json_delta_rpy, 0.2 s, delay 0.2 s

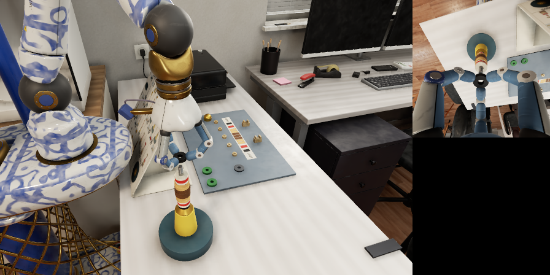R 339 -255 262, 0 -1 -100, 68 73 -1, 23, tips 0 -20 132, 17 9 132, -17 9 132. Base. Camera 284 -670 607, 21 79 -57, 96 -27 -1

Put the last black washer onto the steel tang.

{"arm": {"position": {"x": 0.3, "y": 0.3, "z": -10.8}, "grip": 0.06}}
